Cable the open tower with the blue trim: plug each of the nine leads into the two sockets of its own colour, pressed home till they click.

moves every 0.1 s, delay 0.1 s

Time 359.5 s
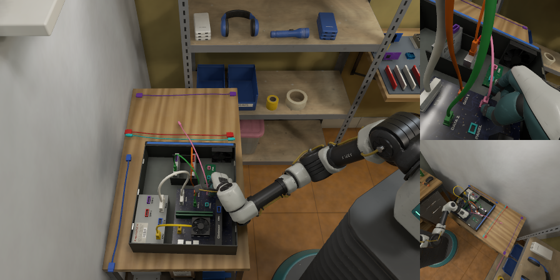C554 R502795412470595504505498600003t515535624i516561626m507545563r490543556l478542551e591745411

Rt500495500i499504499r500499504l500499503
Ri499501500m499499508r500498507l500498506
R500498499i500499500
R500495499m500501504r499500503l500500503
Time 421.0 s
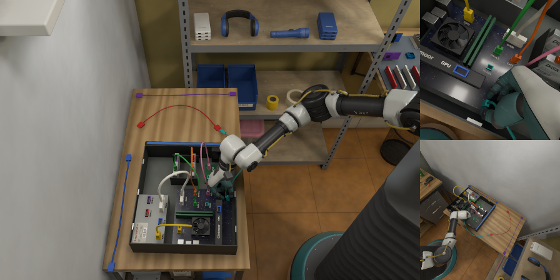C554 R517794407541587472410543500009t515530625i515564625m507544574r490541566l479539560e591716452

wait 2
R501499500
Rt500507500i500496500
hold
R501499499t500506500i500496500
Rt500506499i500495500
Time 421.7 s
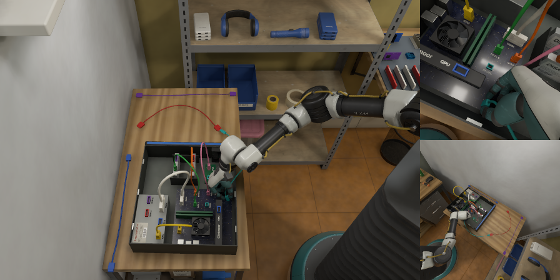C554 R517795407541587472410543500003t515534625i516561625m507544574r490541566l479539560e591717451

Ri500496499
Rt501512496i502489496m500500498r500500498l500501498
Rt502520492i503482492m500500497r500500497l501500497
Rt503521491i504480491m500500497r500500497l501501497
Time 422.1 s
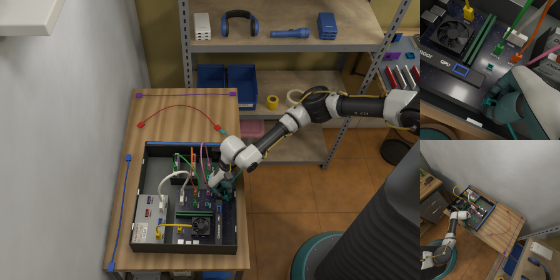C554 R517795407541587472410543500000t515536625i516559625m507544574r490541566l478539559e591717451

Rt503522491m500500497r500500497l501501497
Ri503480492m500500497r500500497
Rm500500497r500500497l500500498
Rt503521492m500500497r500500497l500500498
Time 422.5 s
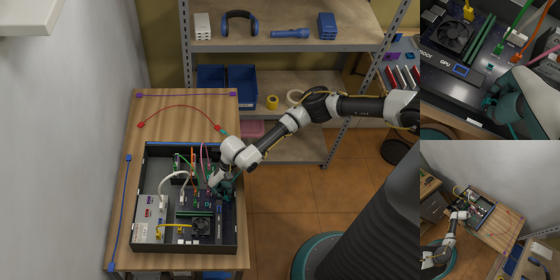C554 R517795407541587472410543500000t514538624i517558625m507544570r490541561l479540555e591717451

hold
R501497500500501500500m500500497r500501497l500501498
R499488500501505500500
R498480500502509501500m500500497l500501498
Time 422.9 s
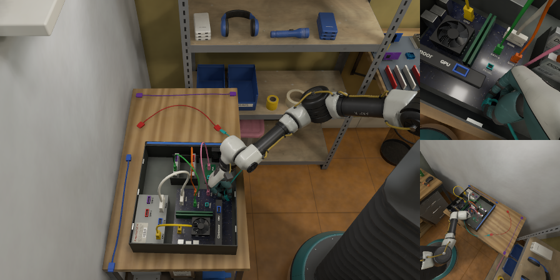C554 R517795407541587472410543500000t514538624i516559625m507545567r490541558l479541553e591717451

R497477500503512502500m500500497r499501499
R498481501503514502500
R498485501503515503500
R498489501503517503500
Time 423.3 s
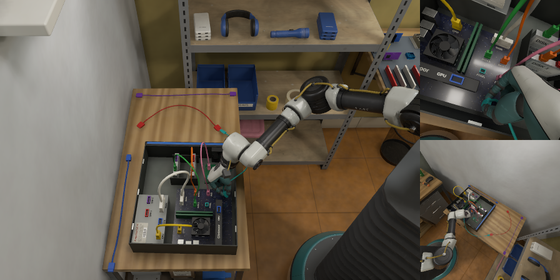C554 R515788408534589469410541516000t514538624i516559625m507545563r490542557l478542551e590710456

R498491501503518503500
R497493501503519502500
R497493501504519502500
R497493499503518503500
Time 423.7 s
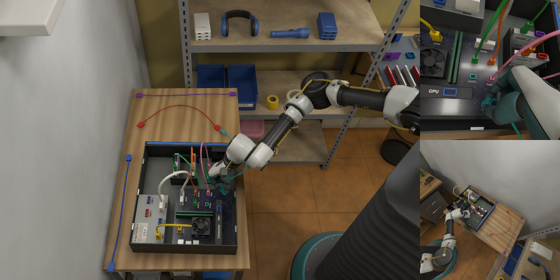C554 R513784408523591466415536540000t514538624i516559625m507545563r490542557l478542551e590708458

R497493498503517503500
R497494498503517502500
R497493497504517502500
R496494497504517502500
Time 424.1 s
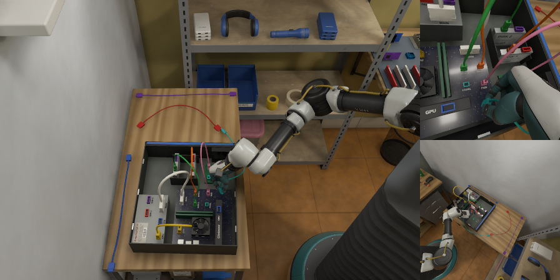C554 R511782408510593466427531561000t514538624i516559625m507545563r490542557l478542551e592714454

R496494496503516503500
R495495496503517503500
R495496496504517502500
R496496495504517502500
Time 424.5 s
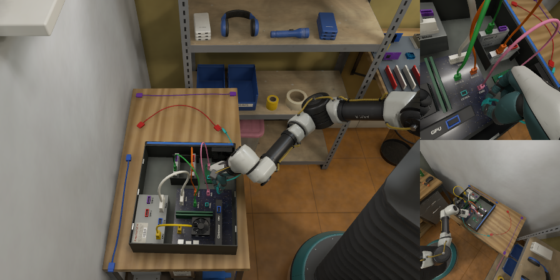C554 R509780407499595469443525578000t514538624i516559625m507545563r490542557l478542551e593723447

R496497494504517503500
R495497494504517503500
R495499494503517502500
R495499494503517503500
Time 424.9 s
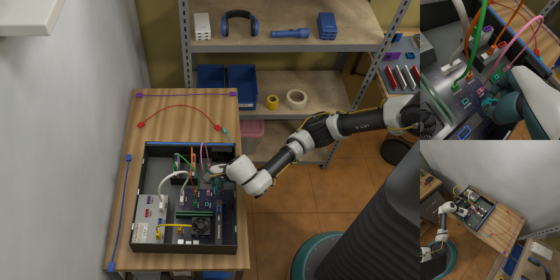C554 R506780406489596476463519591000t514538624i516559625m507545563r490542557l478542551e593731434

R496500494504518503500
R496501494504518503500
R495501494503517503500
R496501494503516502500
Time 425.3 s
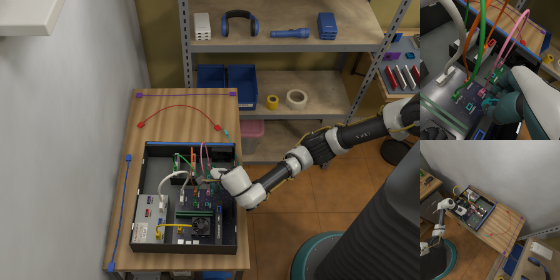C554 R504780404480597484487514598000t514538624i516559625m507545563r490542557l478542551e591735420

R498500496502510501500
hold
hold
hold
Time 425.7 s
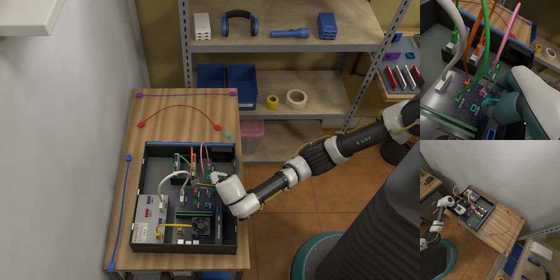C554 R502781402477597490501511599000t514538624i516559625m507545563r490542557l478542551e589736412

hold
hold
R501498500
hold
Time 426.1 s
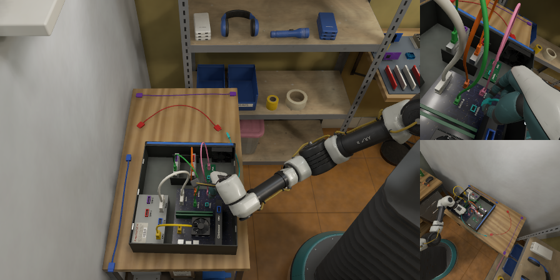C554 R502781402476597490501511599000t514538624i516559625m507545563r490542557l478542551e589736412

hold
hold
R501506499500501499500
R501515498500502498500
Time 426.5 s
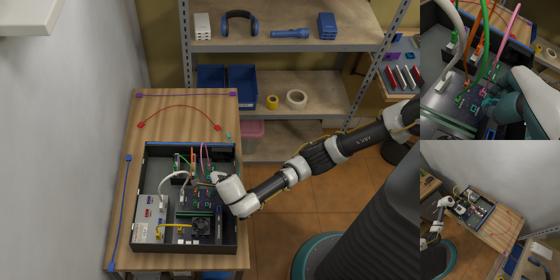C554 R502781403476597490501511599000t514538624i516559625m507545563r490542557l478542551e589736412

R502521497500503497500
R502520497500502497500
R501513498
R501508499
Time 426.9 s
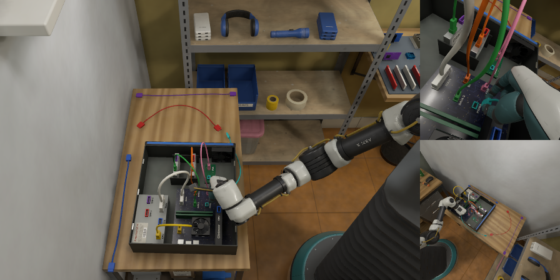C554 R502789402480597490505511599000t514538624i516559625m507545563r490542557l478542551e588736407

R501502500500501500500
hold
hold
hold
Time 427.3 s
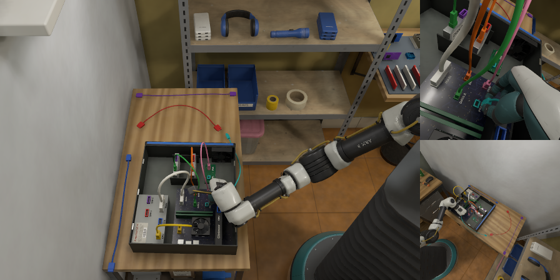C554 R502791402481598490505511599000t514538624i516559625m507545563r490542557l478542551e588736405

hold
hold
hold
hold
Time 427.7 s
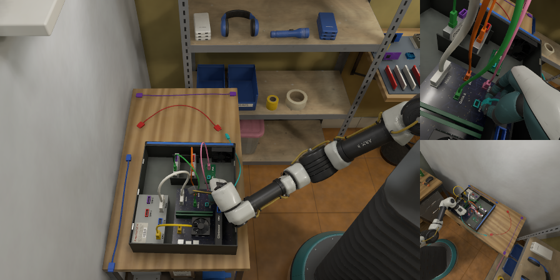C554 R502791402481598490506511599000t514538624i516559625m507545563r490542557l478542551e588736405

hold
hold
hold
hold
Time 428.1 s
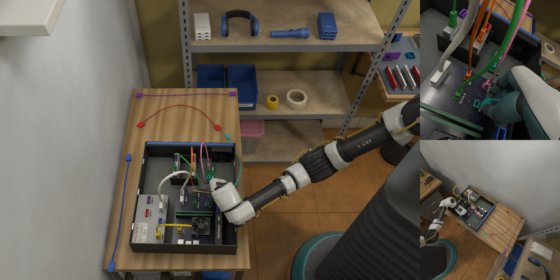C554 R502791402481598491505511599000t514538624i516559625m507545563r490542557l478542551e588736405

hold
R496500500500502500500
R492502499500503500500
R494501498500503500500
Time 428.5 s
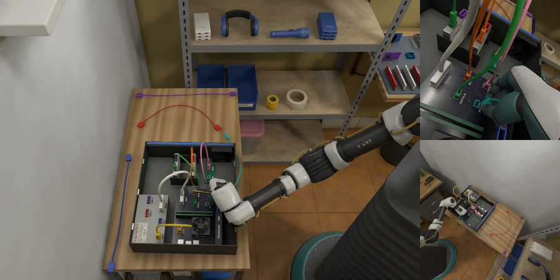C554 R502792402481598491506511599000t514538624i516559625m507545563r490542557l478542551e587735404

hold
hold
hold
hold
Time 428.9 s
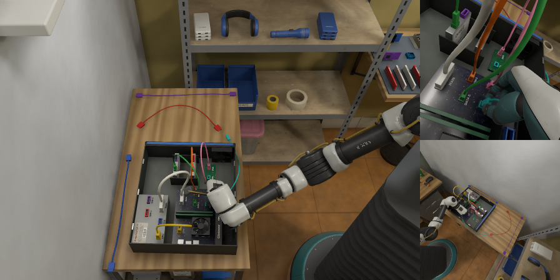C554 R500792401481598491509511599000t514538624i516559625m507545563r490542557l478542551e585733401

hold
R501500500500500501500
R502501500
R502502500
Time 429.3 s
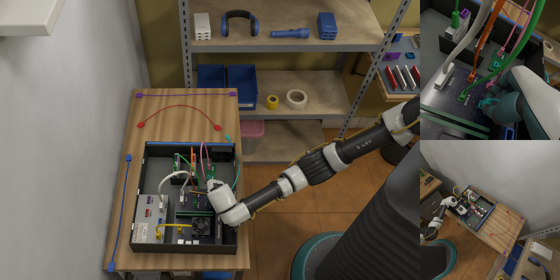C554 R500793401480598491509511599000t514538624i516559625m507545563r490542557l478542551e585734401

R502503500
R501504500
R501505500
R500505499
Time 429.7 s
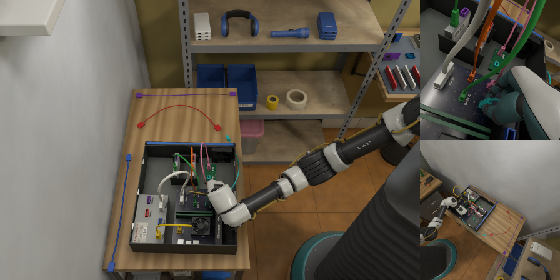C554 R500794402479597491509511599000t514538624i516559625m507545563r490542557l478542551e585734401

R499504499
R499504500
R500504500
hold
